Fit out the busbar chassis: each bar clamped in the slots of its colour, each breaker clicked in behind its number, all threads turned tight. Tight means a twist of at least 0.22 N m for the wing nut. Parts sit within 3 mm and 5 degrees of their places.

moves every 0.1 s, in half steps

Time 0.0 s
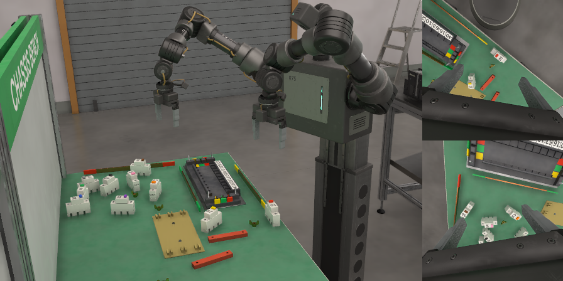C521 R455659729500600500562500422110e481567781 L547653647500600500562500422110e588556607

hold
R500496500 L500496500
R500484500e500486500 L500484500e500486500
R500470500e500470500 L500470500e500470500
R502454499e500456500 L500454500e500456500
R502444499e503448501 L502446499e504448501
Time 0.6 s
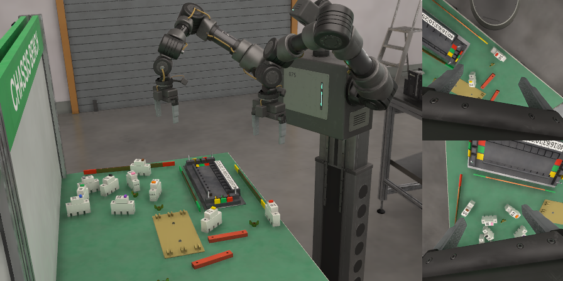C521 R455654729500600500562500422110e481562781 L547648647500600500562500422110e588551607

R502444499e503448501 L502444499e504448501
R500448500e502450499 L502448499e503450501
R500454500e500454500 L500452500e500454500
R500454500e500454500 L498454501e498454501
R500454500e500454500 L500454500e500454500
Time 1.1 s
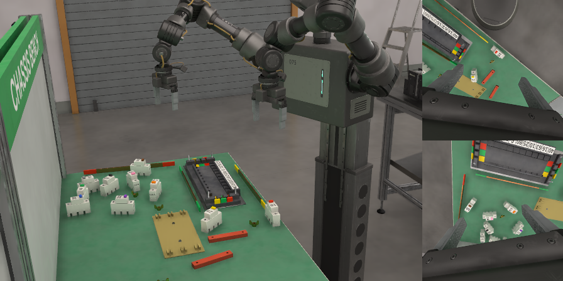C521 R455642729500600500562500422110e482550781 L547636647500600500562500422110e589539607

R500456500e500454500 L500456500e498454501
R500454500e500454500 L502456499e500454500
R502454499e500454500 L500456500e498456501
R502456499e500456500 L500456500e500456500
R500464500e497460499 L500464500e496460499
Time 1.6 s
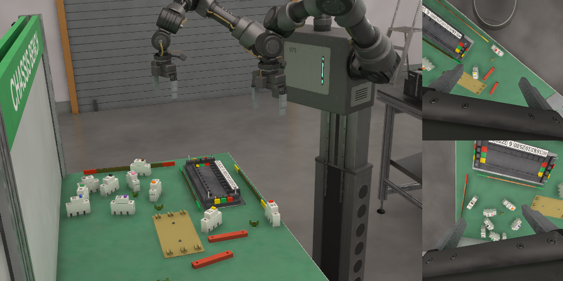C521 R455630729500600500562500422110e482539781 L547624647500600500562500422110e588528607

R500478500e496470499 L500476500e493470498
R500492500
hold
L500500500
hold
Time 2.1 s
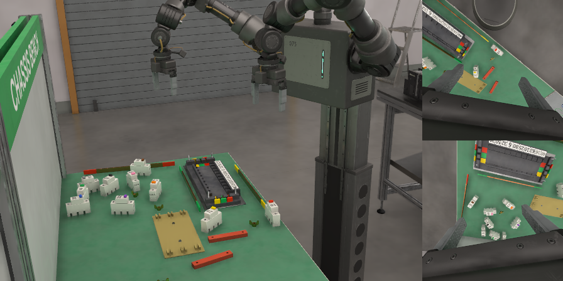C521 R455627729500600500562500422110e481535781 L547621647500600500562500422110e587524607

hold
hold
R499498503
R496498508
R493496517499500503500
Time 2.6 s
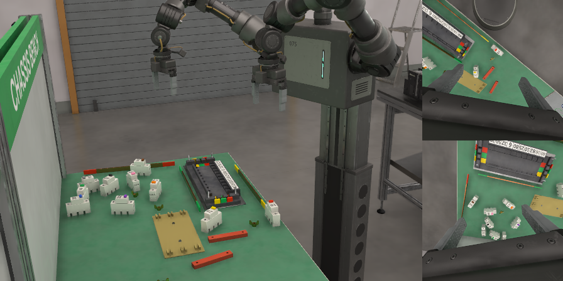C521 R455627729500600500562500422110e481535781 L547621647500600500562500422110e588524607

R489496529
R487496541497502503500
R483496550498502505500e515502543
R482496559496500506500e520502552
R484498565496500506500e522506558
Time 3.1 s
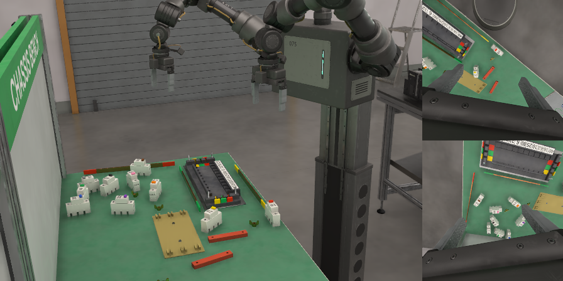C521 R451626739497600498562500421110e484536791 L547621647500600500562500422110e588524607

R486502570495500504500e523516566
R490510575495500504500e524522570
R493516579495498504500e525530574
R499526577492496503500e526538576
R504536573492496501500e526548576
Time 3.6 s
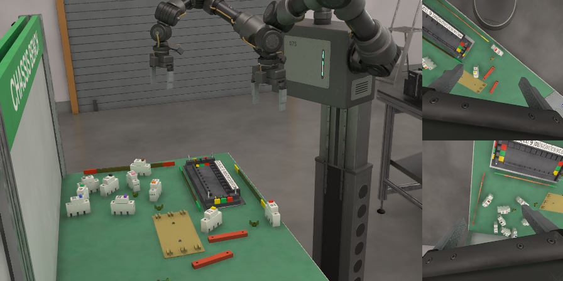C521 R449629757494599492563498422110e491542809 L547621647500600500562500422110e587524607

R510550566491502499500e525558574
R515562556488506496500e524568568
R521572543487508492500e520578563
R527582529484506491500e514590552
R533590510483502489500e508596542
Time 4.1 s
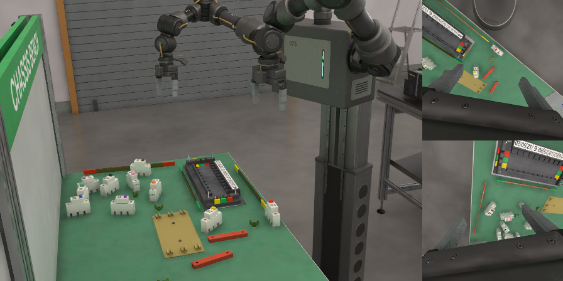C521 R452642770497598483560488421110e496560826 L547621647500600500562500422110e587524607

R538598487483498487500e502598531
R543598466483494487500e492604513
R547598446485490486500e484606501
R549592426485484488500
R553590414485478488500e469604473
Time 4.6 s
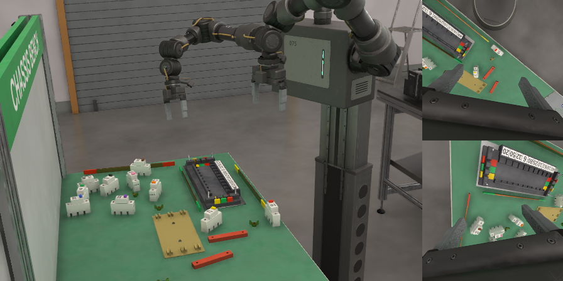C521 R463668761510594468562469428110e494586829 L547621647500600500562500422110e587524607

R555576401486474490500e464592457
R553566391487470494500e454578440 L502500499
R554558388490466495500e450566428
R551546391493464498500e450554422
R549534396496462501500e447534415
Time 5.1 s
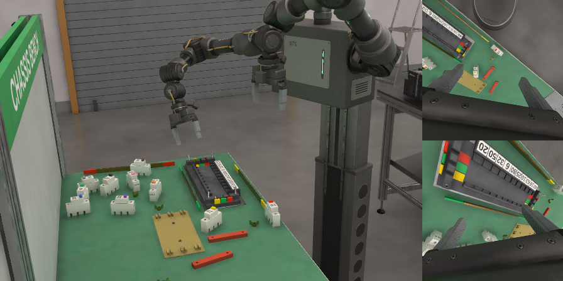C521 R475683738523590463575459447110e483604814 L547621647500600500562500422110e588524607

R543526405498460505500e447520408
R538518413499458509500e450510405
R531514426502458512500e454498404
R523508437505460515500e457482405
R511504447508462516500e460472404
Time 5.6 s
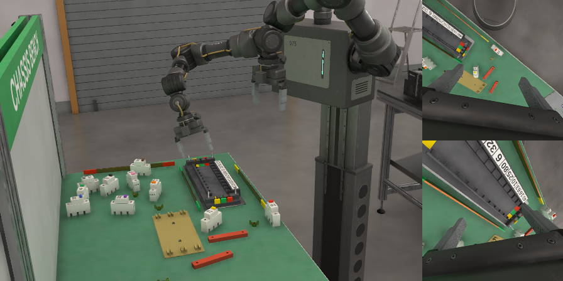C521 R484689716529592472590464477110e471606791 L547621647500600500562500422110e587524607

R503500459508464518500e467464410
R495496468509466520500e472456414
R488494477510468522500e478450423
R480492484510472522500e483448432
R475490490511474519500e489450436
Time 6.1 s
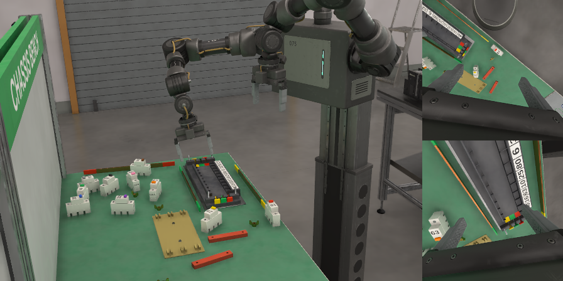C521 R483689707519597487598481503110e464595771 L547621647500600500562500422110e587524607

R473486495511478519500e491450444 Le500500500
R472484497510480518500e494456451
R473488501508484516500e498458463
R475484500507488514500e498462471
R479488501506490513500e500470475
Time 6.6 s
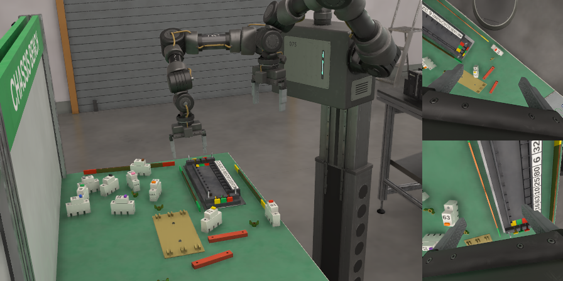C521 R476686706506600497598495519110e463584760 L547621647500600500562500422110e588524607

R484490501505492509500e501478478
R488494502504494505500
R494496500
R498500501501500502500
hold
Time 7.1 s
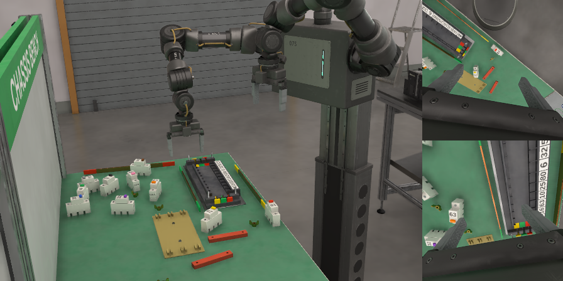C521 R473684707500600500597500524110e463581757 L547621647500600500562500422110e587524607

hold
R502514499500500500460
R502534499500500500460
R502564499500500500460
R502582499500500500460
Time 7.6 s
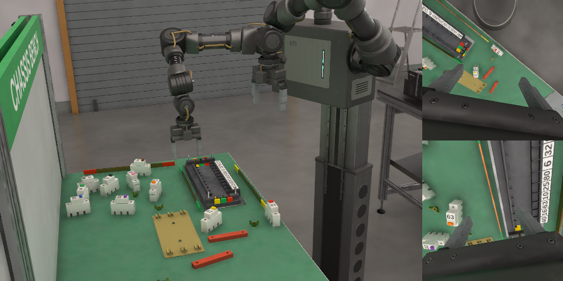C521 R473690706500600500597500523077e463586756 L547621647500600500562500422110e587524607

R500576500500500500460e502550482
R500554500500500500460e502534489
R500526500500500500462e501512491
Re500504500
hold
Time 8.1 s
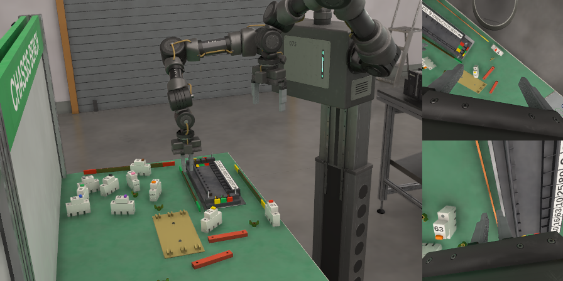C521 R473702707500600500597500523015e464593753 L547621647500600500562500422110e588524607

hold
R500500500
hold
hold
hold
R500516500498500501505e502522506
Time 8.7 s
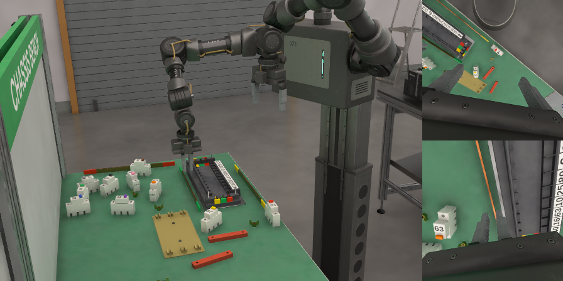C521 R473702707500600500597500523015e464593753 L547621647500600500562500422110e588524607

R500538500e504540505
R501568502e508564499
R500584500e511564488
R500578500
R499554498
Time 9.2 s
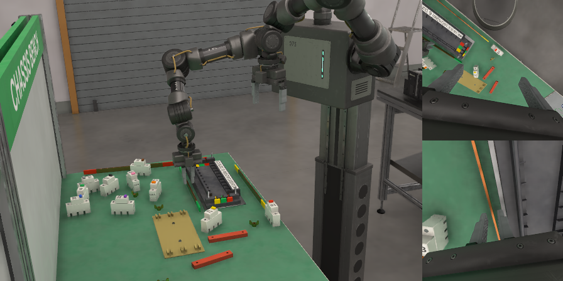C521 R473717707500600500597500523020e465606752 L547621647500600500562500422110e588524607

R500526500
hold
R500500500
R500500500500500500480
hold
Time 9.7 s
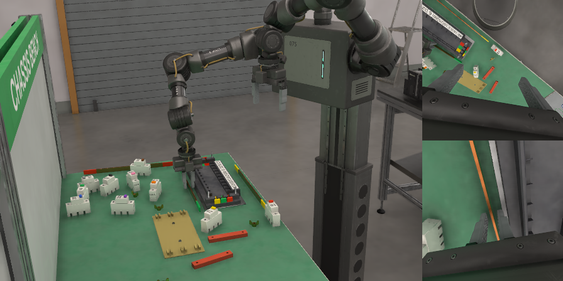C521 R473720707500600500597500523019e466608751 L547621647500600500562500422110e588524607

hold
hold
hold
hold
R502486499
R503468501
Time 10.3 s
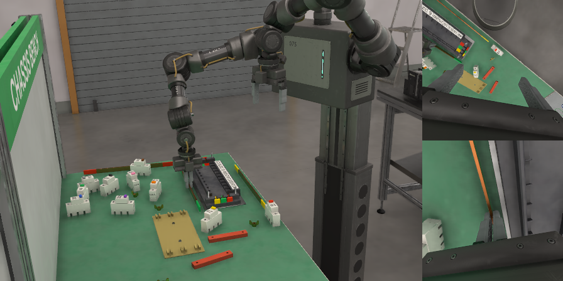C521 R473719707500600500597500523004e466608751 L547621647500600500562500422110e588524607

R505434502
R515408506
R532398512e489432523
R553408524
R576446535
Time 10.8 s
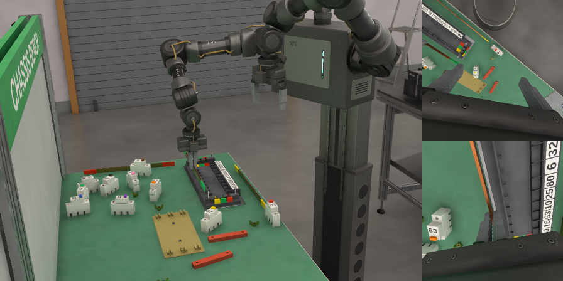C521 R481699710500600499597501523004e464595757 L547621647500600500562500422110e588524607

R590484539
R580528536
R558554527
R532556514
R515542506
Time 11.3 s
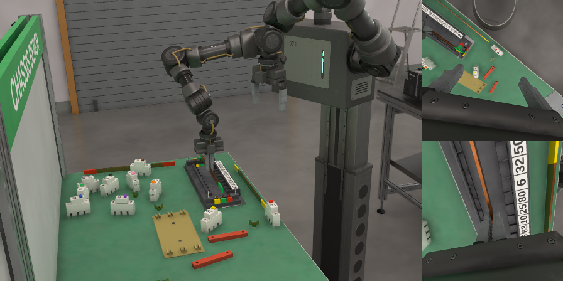C521 R495706716500600500597500523004e465603758 L547621647500600500562500422110e588524607

R504522501
hold
hold
hold
hold
R499500498
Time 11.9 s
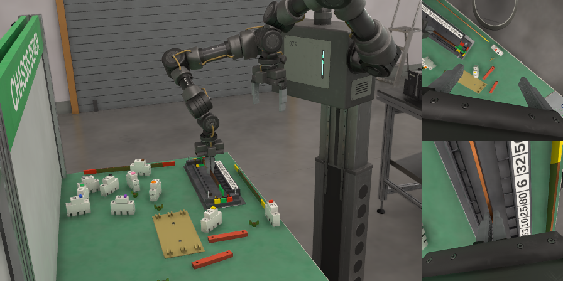C521 R495710716500600500597500523004e465605758 L547621647500600500562500422110e588524607

R501504496
R503512497e502504487
R502518499
R498514507
R497506510
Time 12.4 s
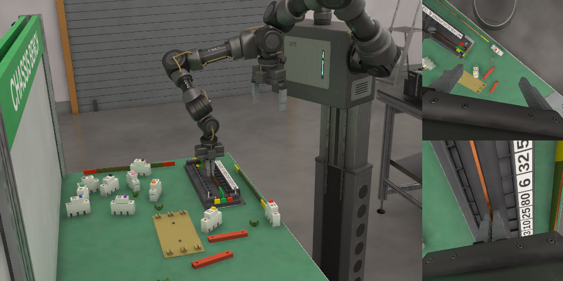C521 R495713716500600499597500523004e465607757 L547621647500600500562500422110e588524607

R499506509503500501500
R501510504
R503516501
R502516499
R499510498
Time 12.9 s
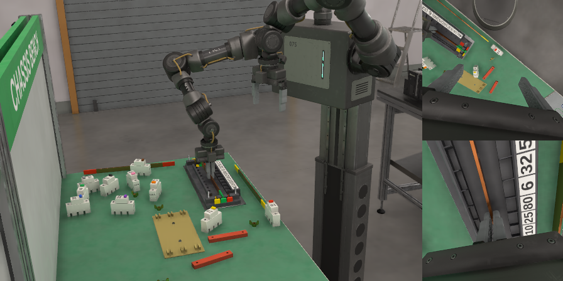C521 R495715717500600500597500523004e466609756 L547621647500600500562500422110e588524607

hold
hold
hold
hold
R500498500
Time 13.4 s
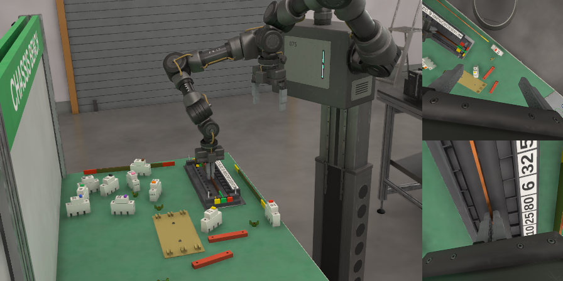C521 R495716717500600500597500523004e466609756 L547621647500600500562500422110e588524607

hold
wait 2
R500500500500500500510
R502500499500500500505
R502502499
hold
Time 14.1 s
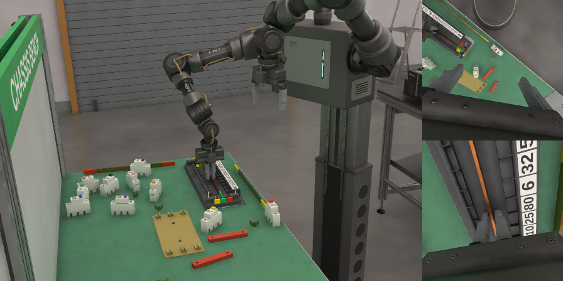C521 R495716716500600500597500523009e466609756 L547621647500600500562500422110e588524607

R500496500 L503504497500498500500
R500482500 L509514489500490500500
R506462498 L519530476500478500500
R516440492 L534554459500462500500
R536432483500500500517 L547576441500450500500
